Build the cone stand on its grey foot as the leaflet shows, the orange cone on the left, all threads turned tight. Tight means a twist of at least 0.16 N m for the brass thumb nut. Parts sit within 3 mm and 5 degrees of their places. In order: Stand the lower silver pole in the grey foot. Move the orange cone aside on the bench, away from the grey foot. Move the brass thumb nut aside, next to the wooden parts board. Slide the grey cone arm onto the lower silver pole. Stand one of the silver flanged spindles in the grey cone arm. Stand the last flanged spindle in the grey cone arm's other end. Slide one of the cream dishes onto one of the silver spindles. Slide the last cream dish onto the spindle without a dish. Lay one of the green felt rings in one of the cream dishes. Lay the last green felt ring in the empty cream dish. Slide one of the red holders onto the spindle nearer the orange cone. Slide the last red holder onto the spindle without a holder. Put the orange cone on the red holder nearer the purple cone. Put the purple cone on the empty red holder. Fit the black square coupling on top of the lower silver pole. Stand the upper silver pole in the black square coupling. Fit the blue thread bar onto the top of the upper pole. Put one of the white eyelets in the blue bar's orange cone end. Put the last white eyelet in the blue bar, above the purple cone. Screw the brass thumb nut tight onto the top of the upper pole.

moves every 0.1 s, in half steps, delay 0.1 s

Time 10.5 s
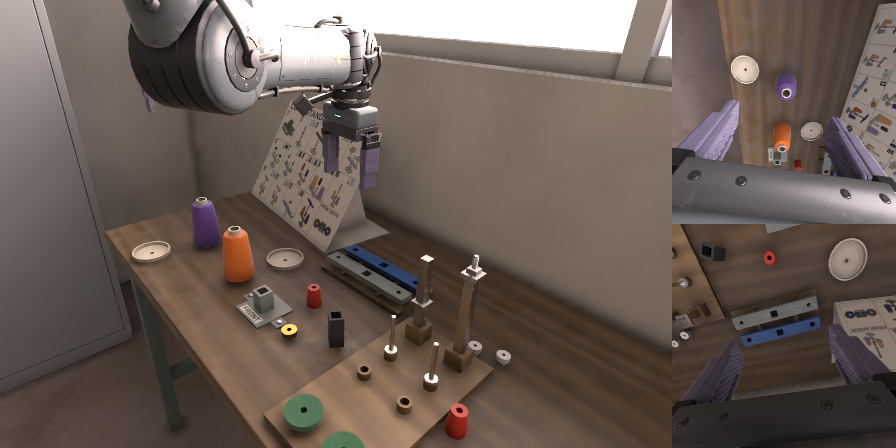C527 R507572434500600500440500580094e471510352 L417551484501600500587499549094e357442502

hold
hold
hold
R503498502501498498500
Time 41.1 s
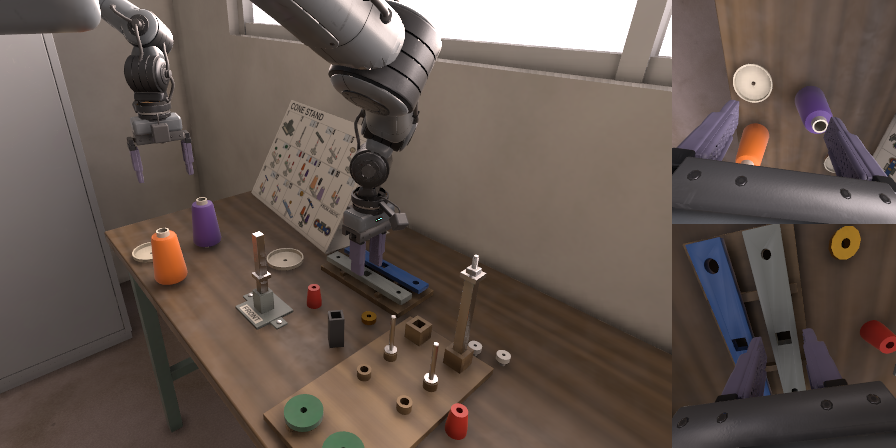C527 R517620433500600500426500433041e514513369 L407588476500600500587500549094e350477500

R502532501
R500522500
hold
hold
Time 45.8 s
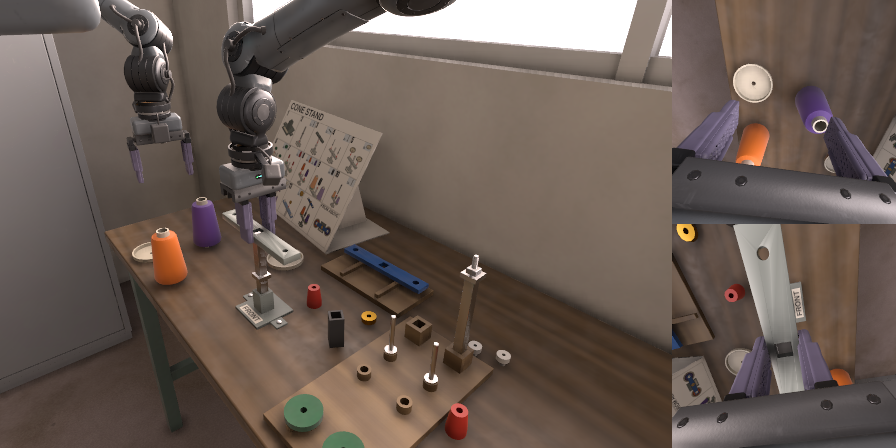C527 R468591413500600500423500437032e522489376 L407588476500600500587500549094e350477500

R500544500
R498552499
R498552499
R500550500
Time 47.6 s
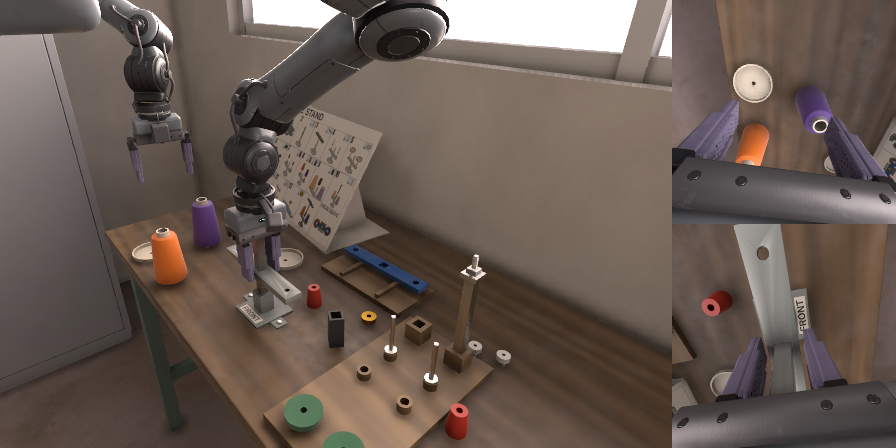C527 R468610413500600500423500437042e517500376 L407588476500600500587500549094e350477500

R500470500
R500442500
R502432501
R500432500
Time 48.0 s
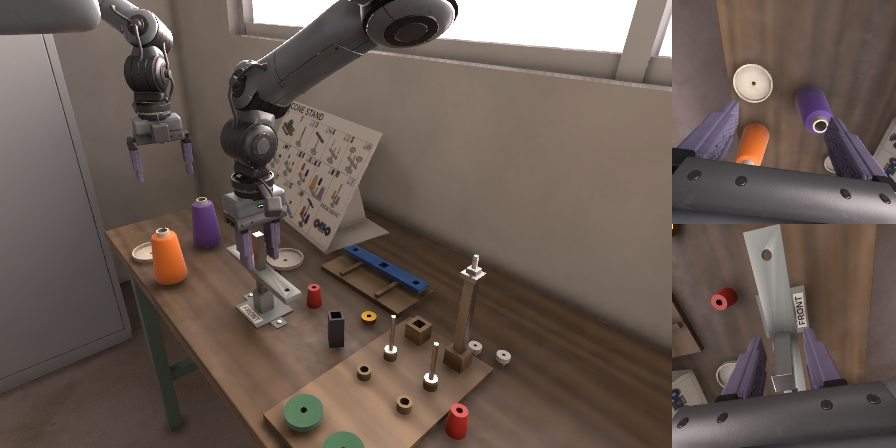C527 R468601413500600500422500437042e519496376 L407588476500600500587500549094e350477500

R500434500e515456504
R508438496500500500486e516456499
R536454479e535460471
R566476460
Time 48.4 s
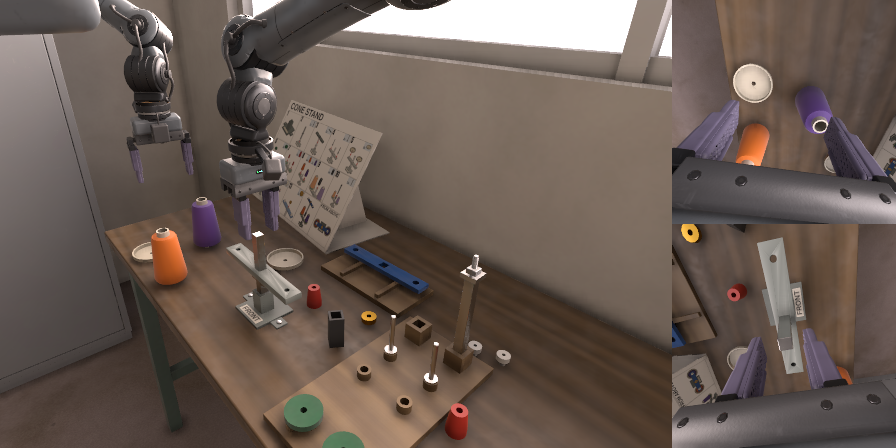C527 R469587413500600501423500437042e523487375 L407588476500600500587500549094e350477500

R581504449
R584526448
R582534452
R583534450
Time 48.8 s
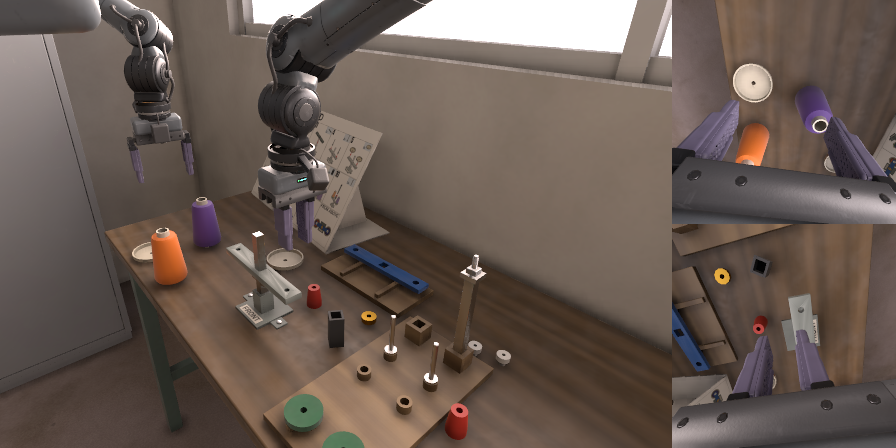C527 R487589402500600500423500437028e533484360 L407588476500600500587500549094e350477500

R585532451e527494425
R583532450e520494430
R585532451e516494432
R583532450
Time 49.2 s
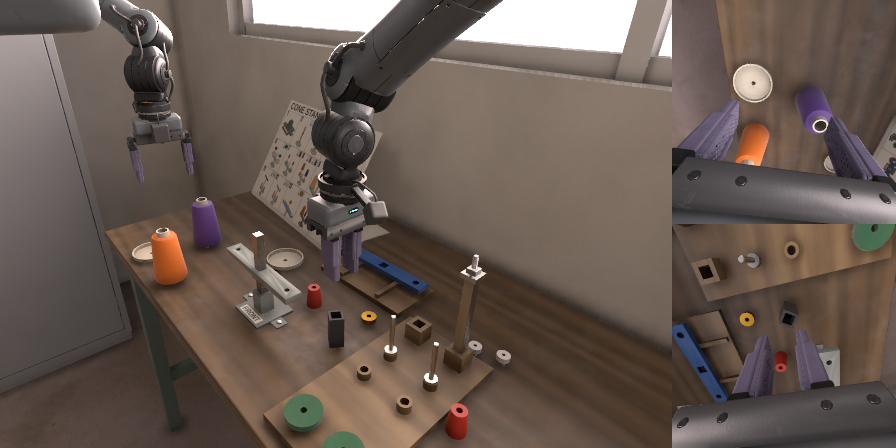C527 R506596391500600500423500437028e539483343 L407588476500600500587500549094e350477500

R583530450
R578530454e504514432
R548518473e499516454
R514506491e499506484
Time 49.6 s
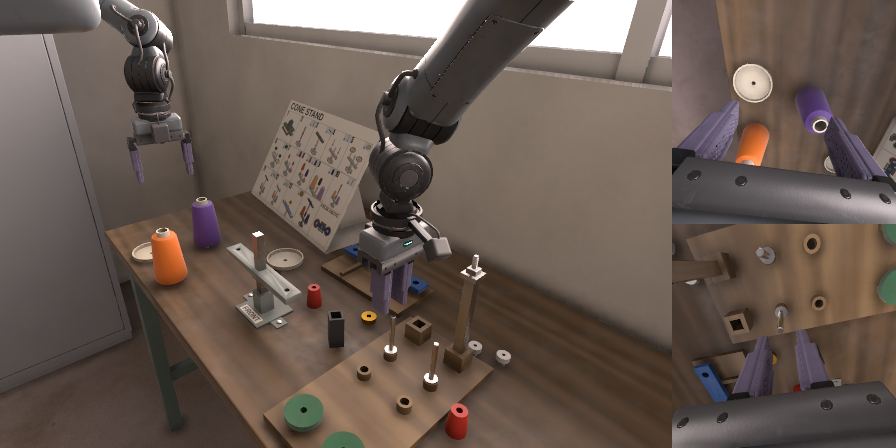C527 R524603380500600500422500437028e541484328 L408588476500600500587500549094e350477500

Re500500500
hold
R500498500
hold
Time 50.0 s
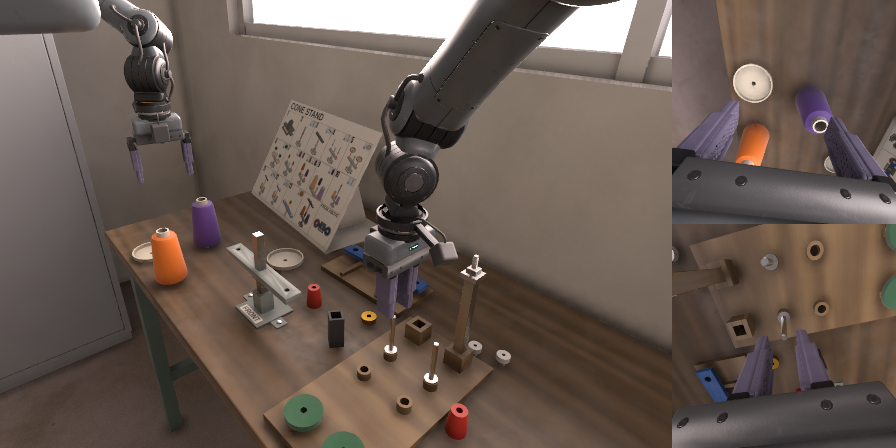C527 R524603380500600500423500437028e541485326 L407588476500600500587500549094e350477500

R500504500
R500514500500498500500
R499530502
R499548502
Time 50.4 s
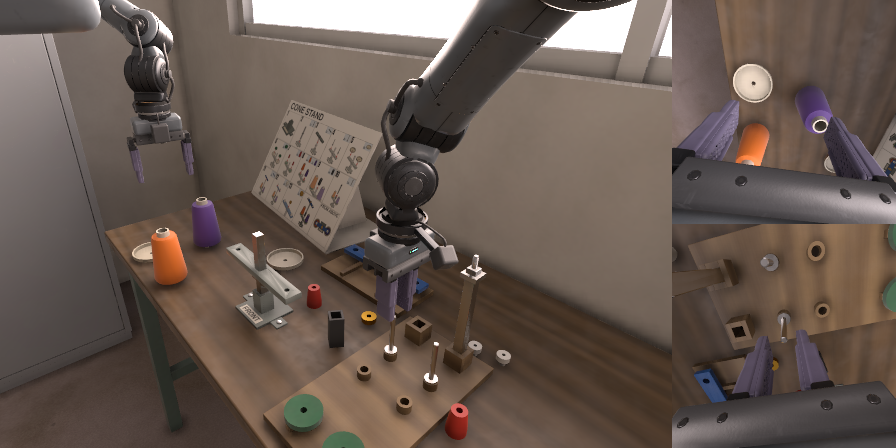C527 R524605380500600500423500436028e541486327 L407588476500600500587500549094e350477500

R498550499
R498538499
R501522498
R500510500
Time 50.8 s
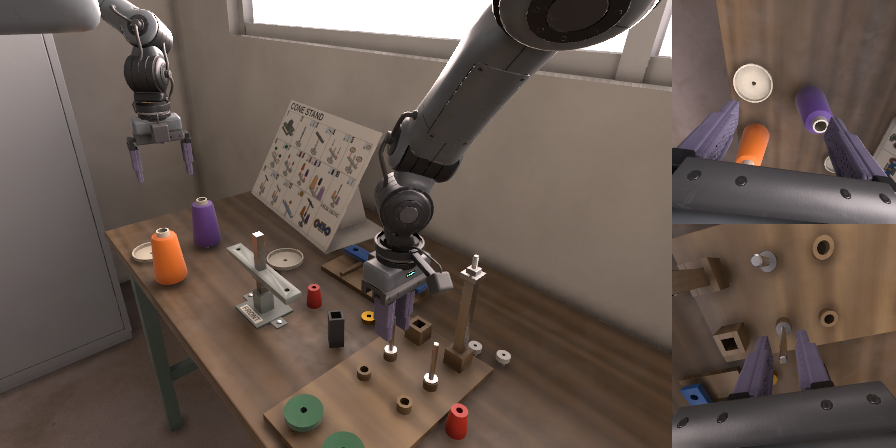C527 R524615380500600500423500436028e539492329 L407588476500600500587500549094e350477500

hold
hold
R500498500500500500472
hold
hold
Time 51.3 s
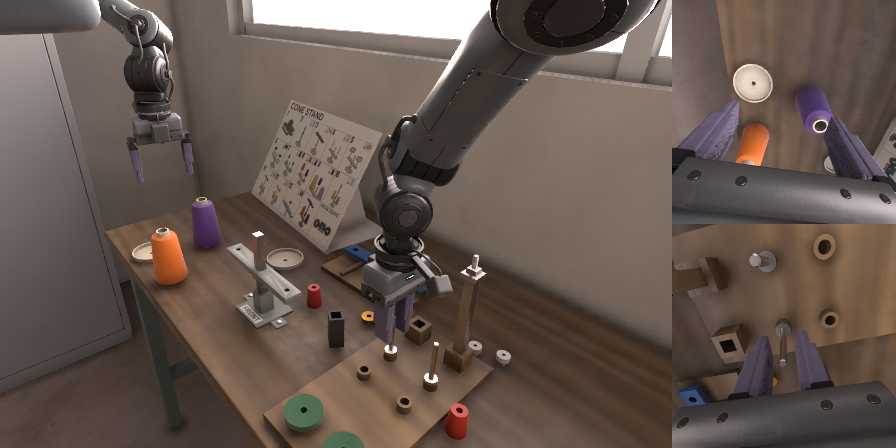C527 R524615380500600500423500436028e539493330 L407588476500600500587500549094e350477500

hold
hold
hold
hold
hold
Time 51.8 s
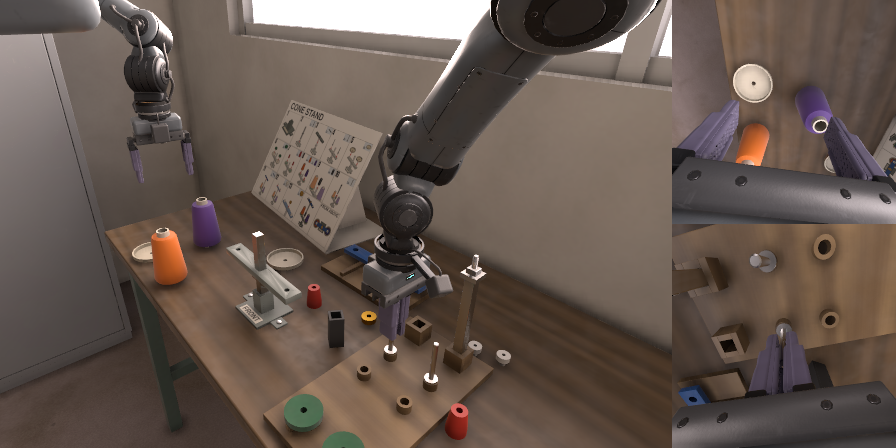C527 R524615380500600500423500436007e539493329 L407588476500600500587500549094e350477500

hold
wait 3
R500476500
R498452506
R479450534e505476524
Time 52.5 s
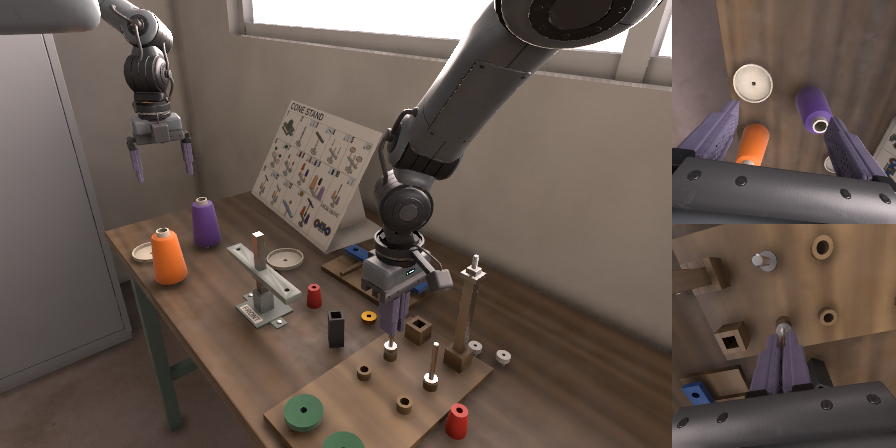C527 R524612380500600500423500436007e540491329 L407588476500600500587500549094e350477500

R455458566e498488559
R438466581e492498574
R435470579e485504576
R434472573e480504576
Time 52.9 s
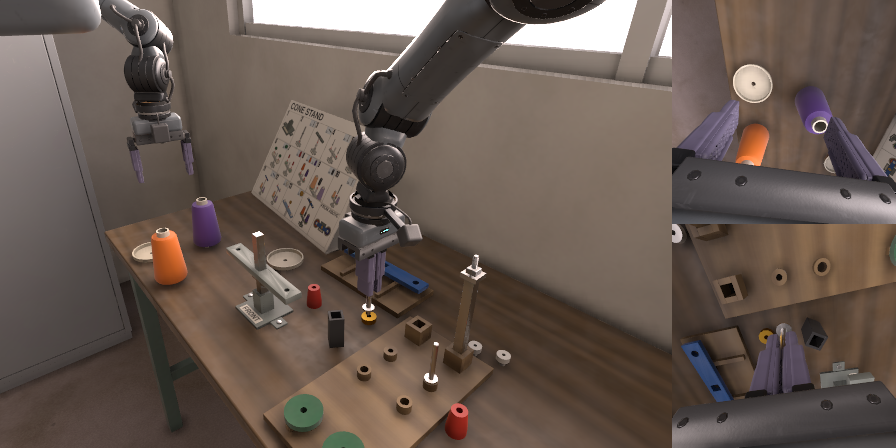C527 R513603394500600500423500436007e539488338 L407588476500600500587500549094e350477500

R431472571e476504577
R425472569e472504577
R422472564e468502576
R420472560
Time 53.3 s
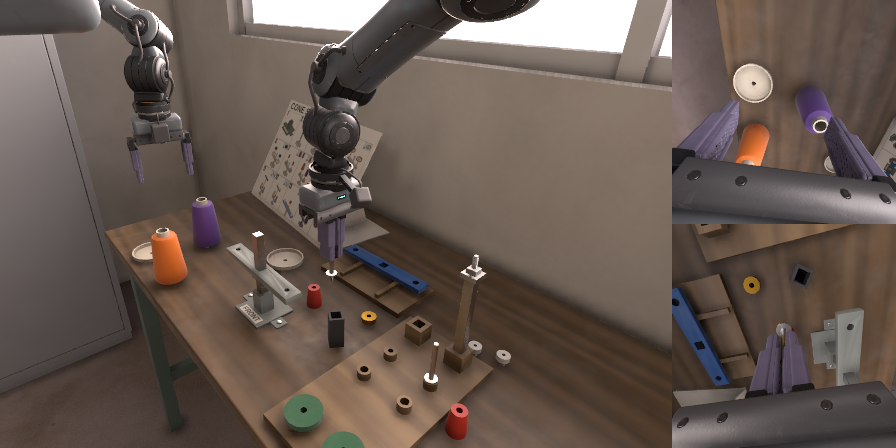C527 R497596410500600500423500436007e534489355 L407588476500600500587500549094e350477500

R416472554
R411472551
R411472548
R410470542e448492569
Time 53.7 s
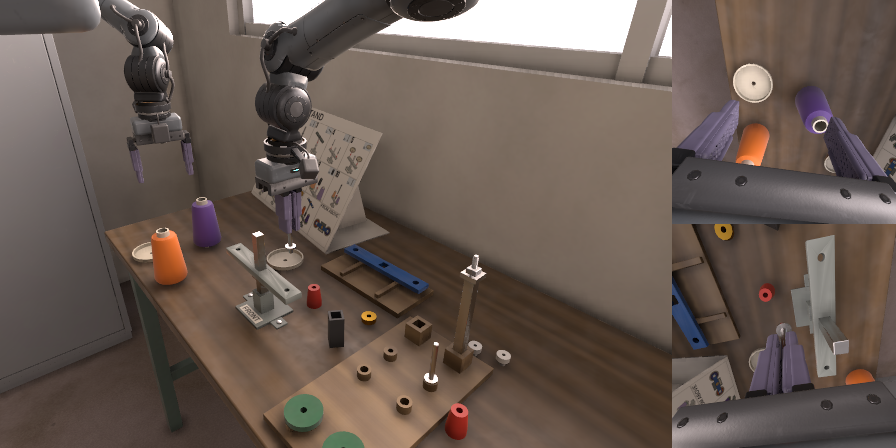C527 R479590422500600500423500436007e525490371 L407588476500600500587500549094e350477500

R407472537e442474574
R407492533e435484569
R414512528
R448524513
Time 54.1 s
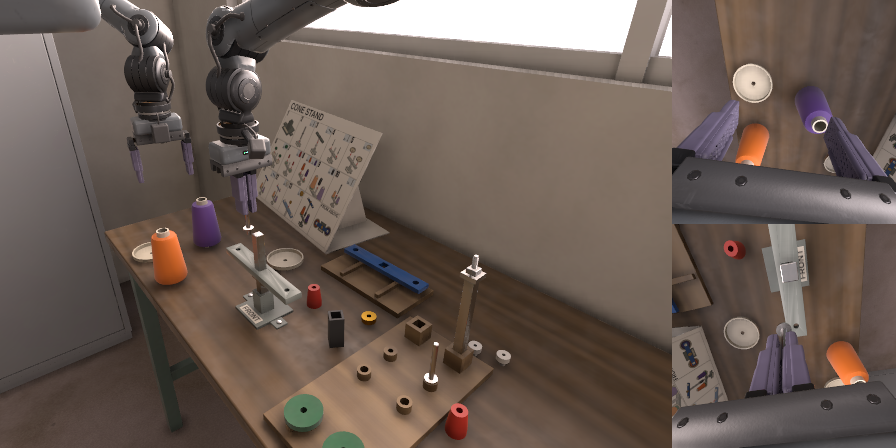C527 R458587430500600500423500436007e512487387 L407588476500600500587500549094e350477500

R483528502
R503518500
hold
hold
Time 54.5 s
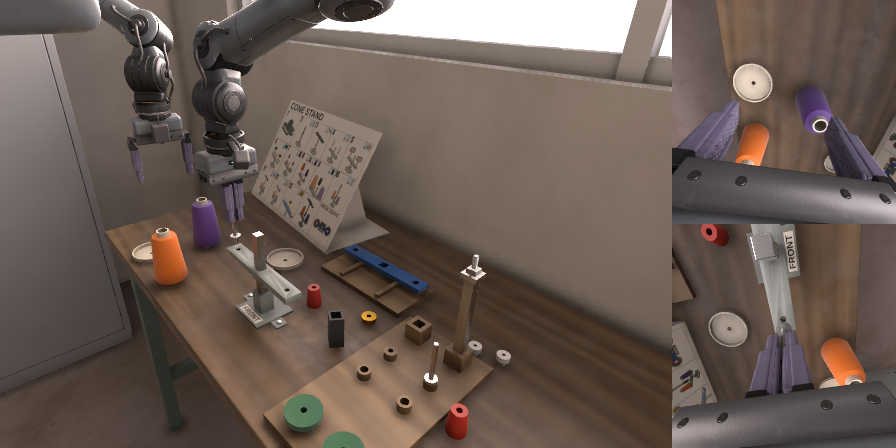C527 R454591431500600500423500436007e506491390 L408588476500600500587500549094e350477500

R500500500
hold
R504500495
R506502492
R504510495
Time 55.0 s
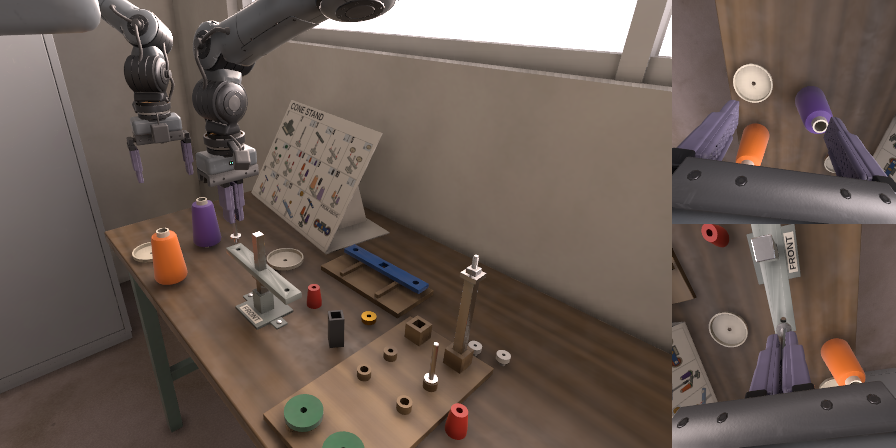C527 R454591430500600500423500436007e507491390 L407588476500600500587500549094e350477500

R501520498
R500518500
R500514500
R500516500
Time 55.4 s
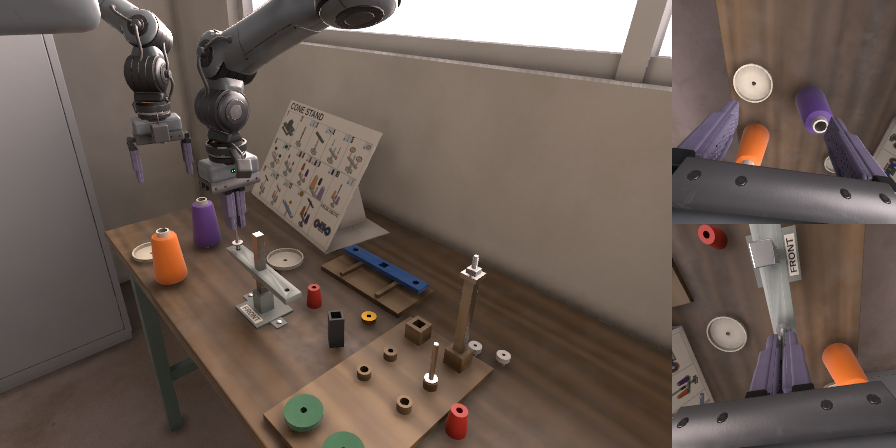C527 R455595430500600500423500436007e507493389 L407588476500600500587500549094e350477500

R500518500
R500512500
hold
hold
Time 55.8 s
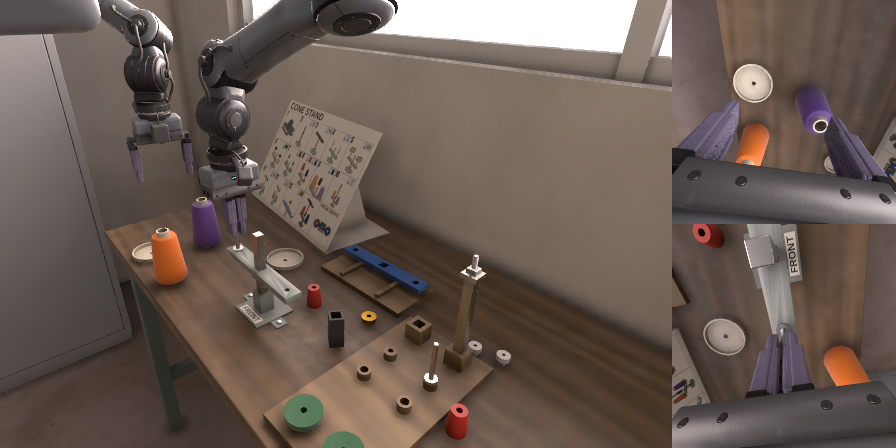C527 R455598430500600500423500436007e506495389 L407588476500600500587500549094e350477500

hold
R499502502497502498500
R498504503494502495500
R495506504492500494500
R496508505492500494500
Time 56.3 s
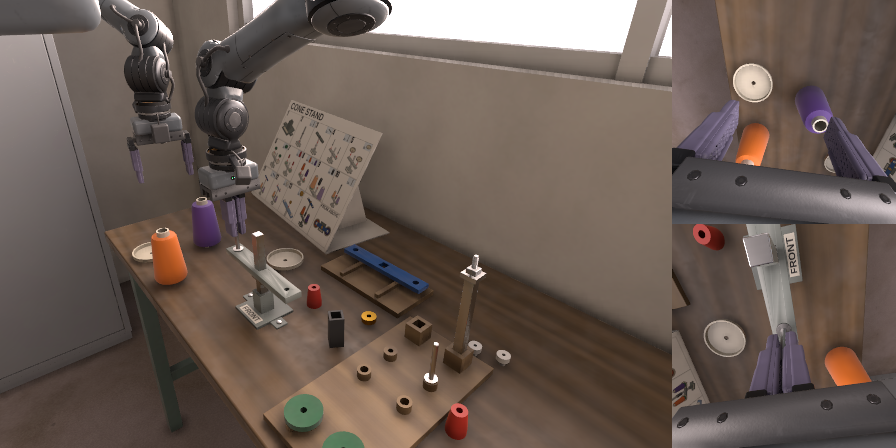C527 R454598430502600498423500437007e503495391 L407588476500600500587500549094e350477500

R498508503492500494500
R498506503495500494500
hold
hold
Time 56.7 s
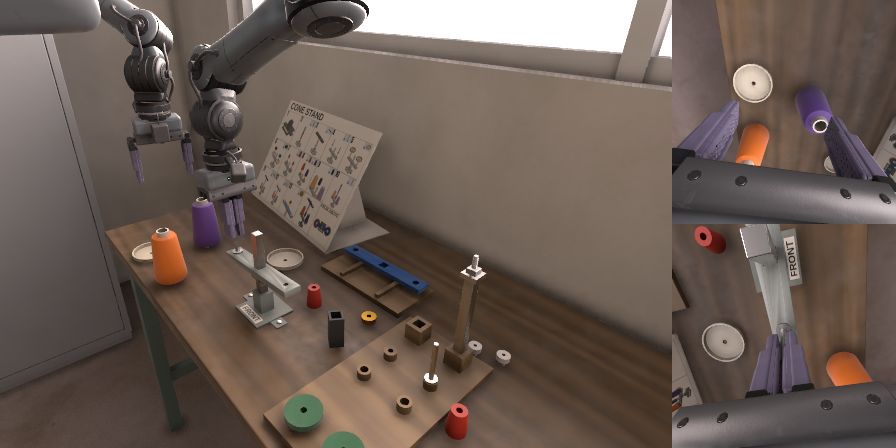C527 R453600431506599492423500437007e497496394 L407588476500600500587500549094e350477500

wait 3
R503502500
hold
hold
R501504498500500500513
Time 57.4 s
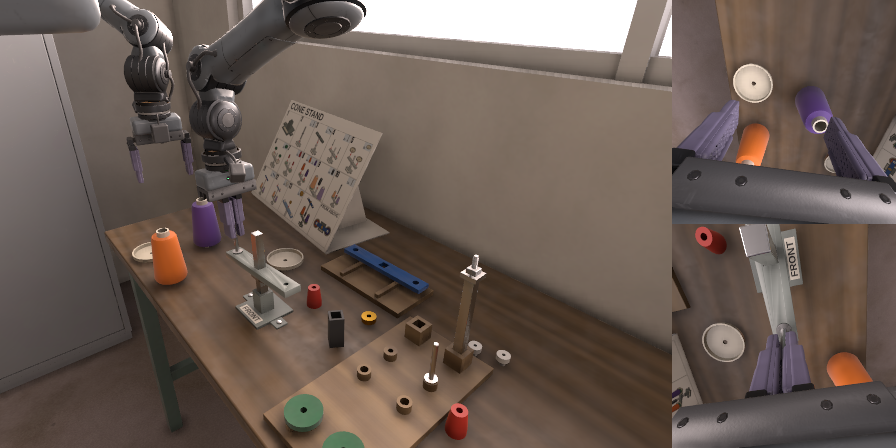C527 R453600431507599492423500437007e497496394 L407588476500600500587500549094e350477500

hold
hold
hold
R500502500
hold
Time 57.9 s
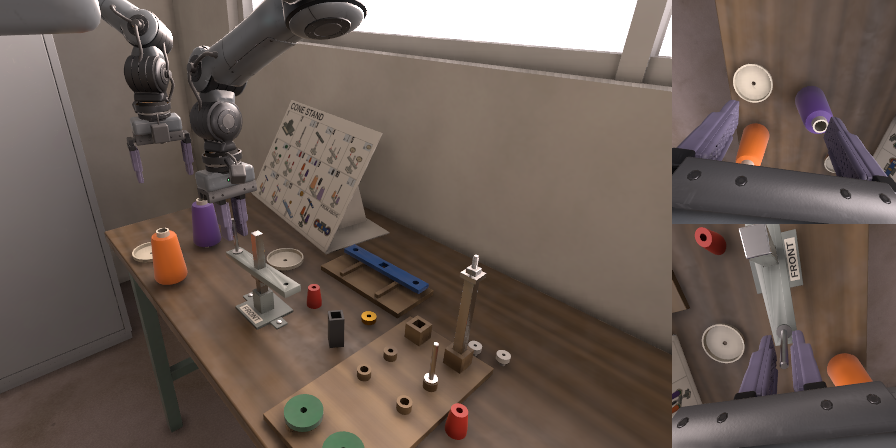C527 R454600431507599492423500437020e497496394 L407588476500600500587500549094e350477500

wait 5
R500498500
hold
hold
hold
R500476500
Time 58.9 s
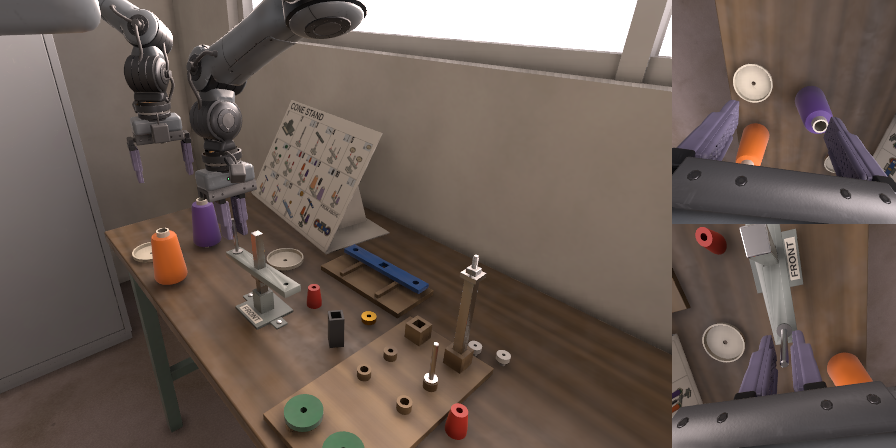C527 R454600431507599492423500437020e497496394 L407588476500600500587500549094e350477500

R500452500
R502446501e514464505
R505450496500500500508
R528460476e540460487
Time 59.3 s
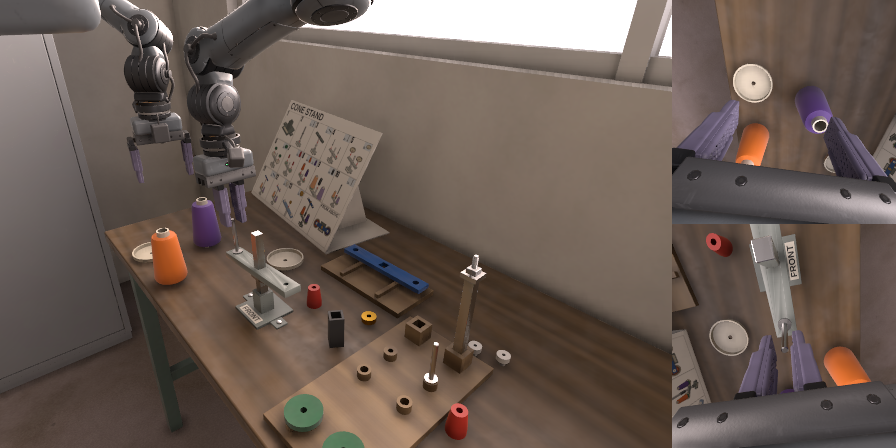C527 R454592431507599492423500437020e500491395 L407588476500600500587500549094e350477500

R558474453e563454470
R576488440502500501500e577466451
R577498438502500504500e577484438
R576504440e571490433
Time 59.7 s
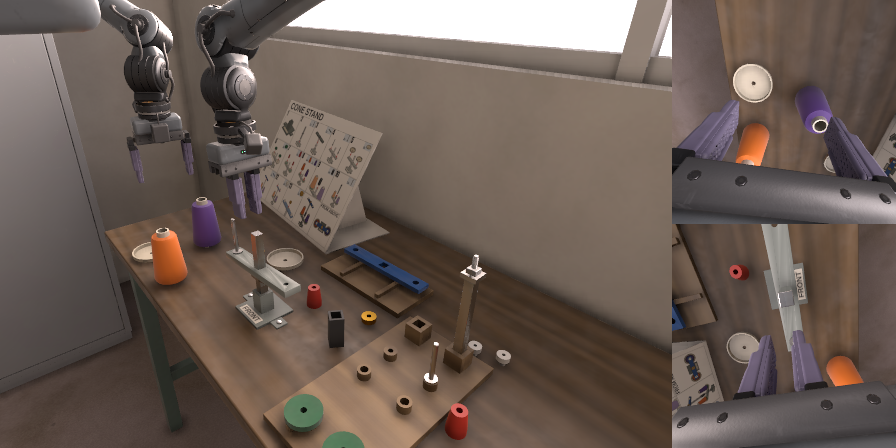C527 R465585422506600493423501437027e512483388 L408588476500600500587500549094e350477500

R576506442502500501500e566488430
R576512442503500502500e561496423
R574520438e557508415
R574522438502500501500
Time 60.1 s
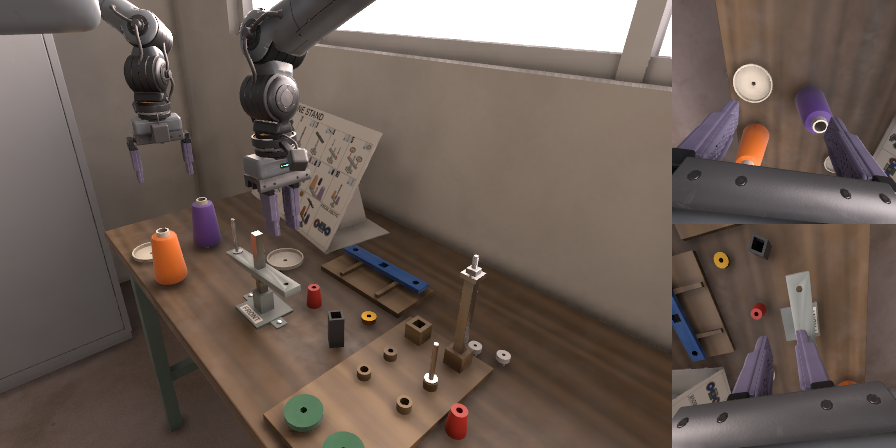C527 R482587409504600495423500437028e527481372 L407588476500600500587500549094e350477500

R575522441502500501500
R576522442502500501500
R573522443503500502500
R573522440e526490417
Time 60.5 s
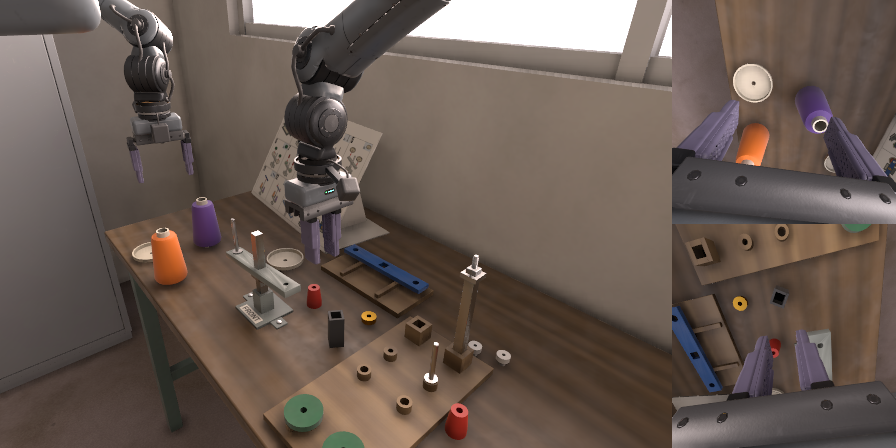C527 R498592396503600496423500437028e537482353 L407588476500600500587500549094e350477500

R575522441502500501500e519488422
R575522444502500501500e515498414
R575522441502500501500e508514403
R573522440502500501500e502516401
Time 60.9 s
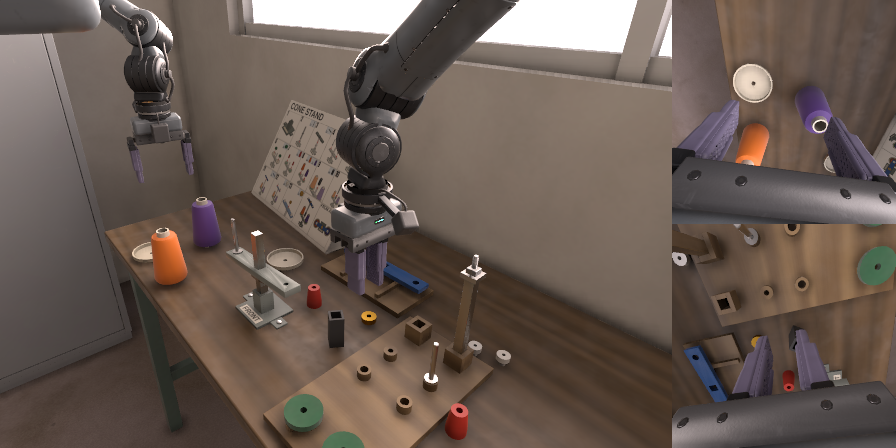C527 R515597383502600498423500437028e542480334 L407588476500600500587500549094e350477500

R575520441503500502500e498504420
R575522441
R571520446502500501500
R541512466e495502461
